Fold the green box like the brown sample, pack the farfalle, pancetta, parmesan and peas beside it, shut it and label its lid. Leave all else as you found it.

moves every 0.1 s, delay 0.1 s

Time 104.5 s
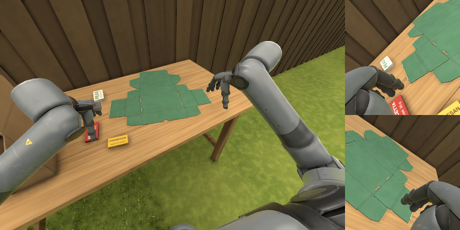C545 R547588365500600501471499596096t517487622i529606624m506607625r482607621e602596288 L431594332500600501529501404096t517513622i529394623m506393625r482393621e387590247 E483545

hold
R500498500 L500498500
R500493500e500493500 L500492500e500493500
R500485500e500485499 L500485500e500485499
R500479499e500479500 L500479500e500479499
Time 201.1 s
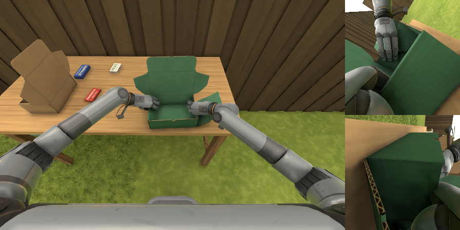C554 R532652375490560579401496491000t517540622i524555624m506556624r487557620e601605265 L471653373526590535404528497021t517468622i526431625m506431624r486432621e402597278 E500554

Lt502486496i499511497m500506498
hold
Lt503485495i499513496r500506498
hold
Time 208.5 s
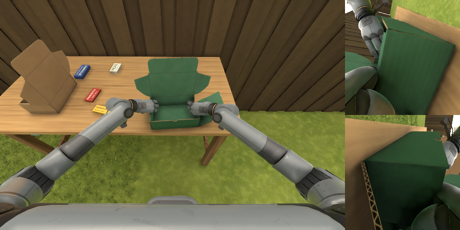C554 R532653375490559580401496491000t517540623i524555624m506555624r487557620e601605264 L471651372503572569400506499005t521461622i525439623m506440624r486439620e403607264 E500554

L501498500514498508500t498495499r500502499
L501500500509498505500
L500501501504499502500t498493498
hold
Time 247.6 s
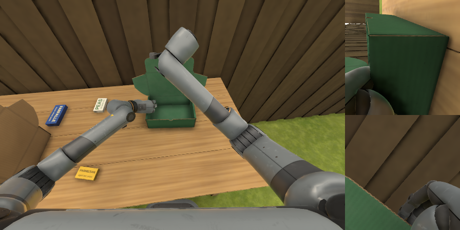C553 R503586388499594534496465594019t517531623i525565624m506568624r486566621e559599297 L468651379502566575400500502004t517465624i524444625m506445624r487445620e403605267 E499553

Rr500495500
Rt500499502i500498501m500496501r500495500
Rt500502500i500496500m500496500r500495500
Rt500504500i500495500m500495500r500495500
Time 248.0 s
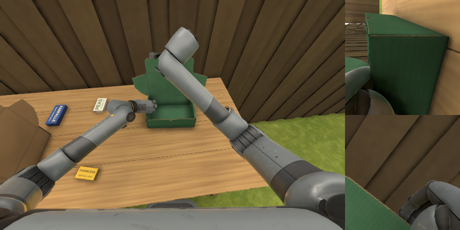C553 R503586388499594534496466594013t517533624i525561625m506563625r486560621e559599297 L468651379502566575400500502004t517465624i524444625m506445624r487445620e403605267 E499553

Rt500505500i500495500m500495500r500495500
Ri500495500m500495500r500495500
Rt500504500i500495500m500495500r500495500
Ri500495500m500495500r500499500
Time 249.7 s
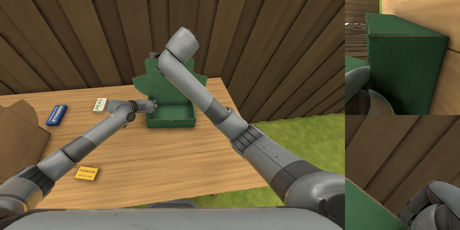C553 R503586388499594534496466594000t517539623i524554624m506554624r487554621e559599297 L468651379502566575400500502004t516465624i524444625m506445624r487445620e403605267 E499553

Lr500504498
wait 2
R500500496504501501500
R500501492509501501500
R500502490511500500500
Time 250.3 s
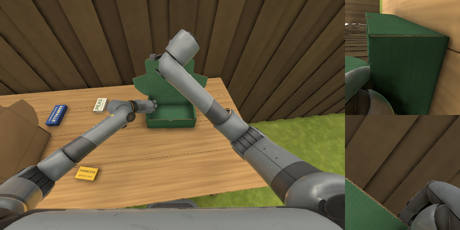C553 R503586386499592540497460592000t517539623i524554624m506554624r487554621e561601294 L468651378502566575400500502004t516465624i524444625m506445624r487444620e403605266 E499553

R501503490511500500500
R501505492511500501500
R500507493511500501500
R500508493511500500500
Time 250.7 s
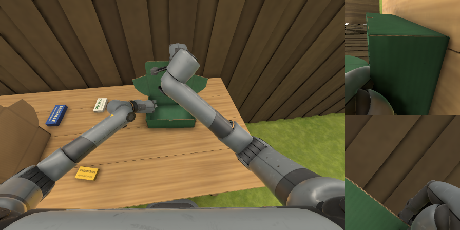C553 R503587383498582557497443582000t517540623i524554625m506555624r487555621e566607288 L468651379502566575400500502004t516465624i524444625m506445624r487444620e403605267 E499553

R499510494511501501500e512509485
R499511495511501501500
R499514496510500500500
R499519502510500500500t504516494i499487495
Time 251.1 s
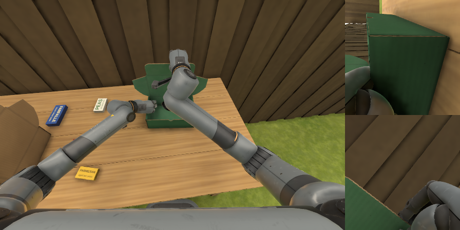C553 R503589380498571570497430571000t516541623i524555625m506556624r487556622e570610283 L468652379501566575400500502004t516465624i524444625m506445624r487444620e403606267 E499553

R499524510510500501500
R499529515510501501500t503516494i499487496r500495498
R499532517509501500500
R499530521506500500500
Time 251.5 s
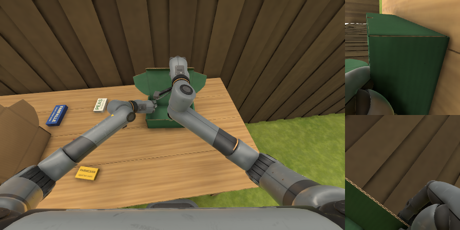C553 R503596385498560580498420560000t516541623i524556626m506556624r487556622e572613279 L468652379502566575400500502004t516465624i524444625m506445624r487445620e403605267 E499553

R499527525504500500500
R498524529t503518492m500495498r500497499
R498522530498500500500
R498520531493500500500e490490517
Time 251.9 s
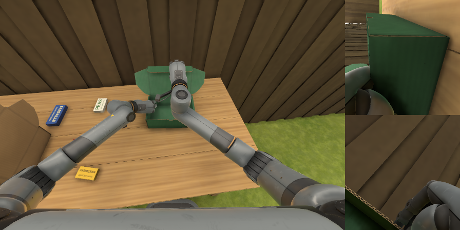C553 R503604397497558582498418558000t516540623i524556626m506556624r487555621e569611282 L468652379501566575400500502004t516465624i524444625m506445624r487445620e403606267 E499553

R498517530490500500500
R498512520492500500500
hold
hold
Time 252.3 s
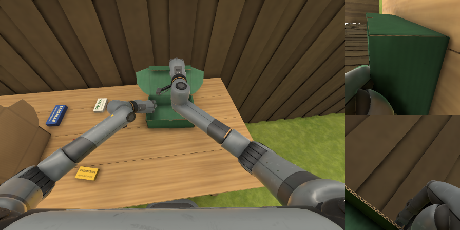C553 R503607403497563577498423563000t516540623i524556626m506556624r487555621e566608287 L468652379501566575400500502004t516465624i524444625m506445624r487445620e403606267 E499553

hold
R499498495499500500500t502509497i499494498m500498499r500499500
R499492488500500500500t500501500i500499500m500499500r500500501
R499489485501500500500t500499500i500501500m500501500r500501500 Lt504474489m500511494r500503498
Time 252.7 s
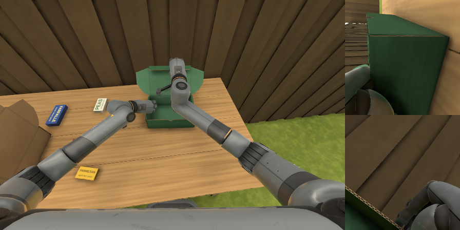C553 R502605400497563578498422563001t516539623i524556626m506556624r487556622e567609286 L468652379501566575400500502004t516465624i524444625m506445624r487445620e403605267 E499553

R500488485501501500500
R500487486501501500500i500501500m500501500r500501499
R500487485501500500500i500499500 L500504499502501500500t503480493i500508498m500508496r500502499
R502491478500499500500t500495500i501506500m500506500r500505500 Lt501493498i500503499m500503499r500501500
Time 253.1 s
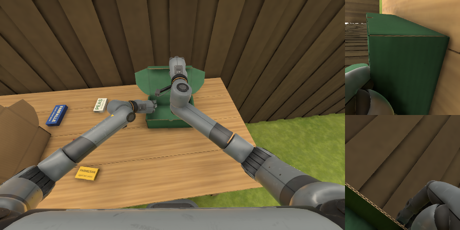C553 R503598392497560580498420560003t516539623i524558626m506558625r487557621e570610282 L468652379502566575400500502004t516465624i524444625m506444624r487444620e403605267 E499553

R505495471498498500500t500497500i501505499m500504500r500504500e516506485 L500503499t500501500i500499500m500499500r500499500
R506497469498497500500t500492500i501512499m500507500r499507500 L499502499t500501500m500499500r500499500
R506497468498497500500t501497500i500503498m500502500r500502500 Lt500499500m500500499r500500499
R505497468497497500500t501492500i500504499m500506500r499505499 L499501500t500499500m500500499r500499500
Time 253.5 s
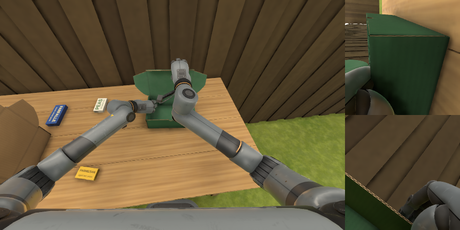C553 R505596380494562578495422562017t516532623i525567625m506565625r486564622e576613275 L468651378502565576400500502008t516467624i524443625m506443625r487443620e403605266 E499553

R506497469497497499500t500495501i500499500m500503500r500502499 Lt500502500i500498500m500498500r500497500
R510499475495498499500t500491501i500505501m500509500r499508500e517500487 L500500499t500505499i501494499m500493500r499493501
R515501483492499499500t500496500i500502500m500503500r500504500 L500499499t500501499i500497499m500497500r500497501
R518502487490498499500t500493500i501507500m500507500r499507500 Lt500505499i501493500m500494500r499493501
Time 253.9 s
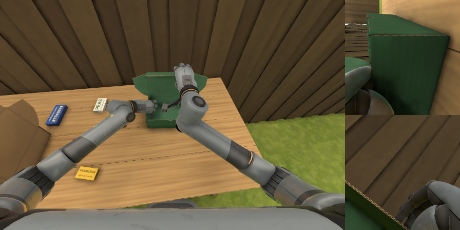C553 R509596369492568573493427568030t517525624i526571625m506572625r485570621e583614269 L468651378502565576400500502015t516470624i525439624m506438624r486438620e403605266 E499553

R518502487490498499500t500498500i500501500m500499500r500501500 L500499500t500502500i500497501m500497500r500497500
R518501486491499499500t500494500i501506499m500505500r500505500 L500498500t500505500i501494500m500494500r499493500
R519502487491499498500t500498500i500502499m500501500r500502500 L500495499t501502500i500497500m500497500r500498500
R523507489489497498500t500495500i500504500m500505500r500505500 L500485497t501506500i501494500m500494500r499494500
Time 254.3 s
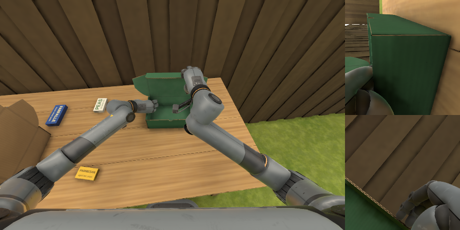C553 R517597362492578562489437577040t517520624i526576624m506576625r485574621e590612265 L468650378502564576400500503024t516474623i525433624m506433624r486432621e403605266 E499553

R527511490488495498500t500497500i500501501m500502500r500503500 L500474495t500502500i500498500m500497500r500498500
R529512490488494498500t500495500i500503500m500503500r500505500e532482488 L501470489t500506500i501495500m500494500r500494500e494499491
R530513491488494497500t500497500i500501500m500501500r500502500 L501472484t500502500i500498500m500498500r500498500
R529513491488494497500t500496500i500503500m500503500r500504500 L501474480t500506500i501494500m500495500r500495500
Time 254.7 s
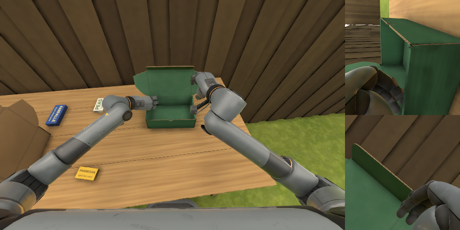C553 R531603357490589544479454587047t516515624i526579625m506579625r485579621e603605260 L468637373502564577400500503034t517479623i526428625m506428624r485427621e399604262 E499553

R527513492488494498500 L501477481t500504500
R516507495493496499500i500502500 L500486488
R506502498 Li500499500
hold
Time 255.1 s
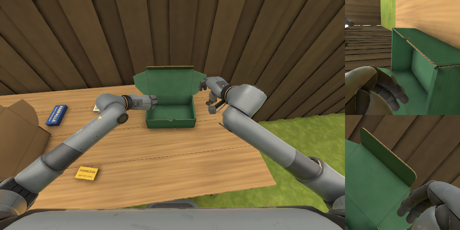C553 R537606355489593536474462589051t516513624i527581625m506581625r484581621e610599256 L468632368502564577400500503041t517482623i526424625m506424624r485424621e397603259 E499553

hold
hold
hold
L501499499
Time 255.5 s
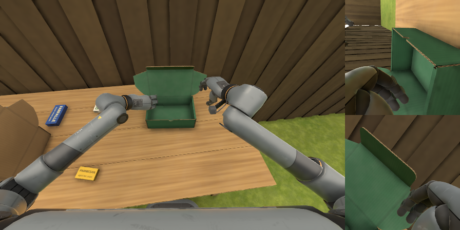C553 R537606355489593536475462589051t516513624i527581625m506581625r484581621e610599256 L468632368502564577400500503042t517482623i526424625m506424624r485424621e397603259 E499553

R500501499 L501499499
L501500499
hold
hold
hold
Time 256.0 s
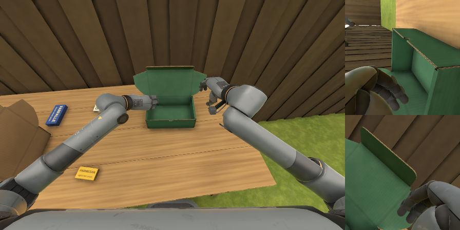C553 R537606355489593536475462589051t516513624i527581625m506581625r484581621e610599256 L469632368502564577400500503042t517482623i526424625m506424624r485424621e397604258 E499553

R514503495498499499500t500499500m500501500r500501500 L491498493495495498500t500501500i500499500m500499500r500499500
R528507490496498498500t500498500i500501500 L481495487490491495500t500502500i500498500m500497500r500497500
R535508487495498498500 L477494484488489494500m500498500
R535508487495498499500i500501500m500501500r500501500 L477494483488489495500t500503500i500498500m500497500r500497500
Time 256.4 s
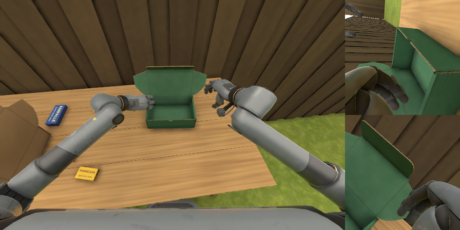C553 R546609351491594532472467590053t516512624i527582625m506582625r484582621e616593248 L462631363498573568401505492045t517484623i526423624m506422624r485422621e394603254 E499553

R534509488495498499500i500501500 L477495484488489495500i500498500
R534510489495498498500t500499500i500501500m500501500r500502500 L476495485488488494500t500503500i500498500m500498500r500498500
R534509488495499498500i500501500r500501500 L477495485488488494500i500498500
R534509488496499498500t500498500i500502500m500502500r500501500 L477495484488489495500t500502500i500498500m500498500r500498500e494496486
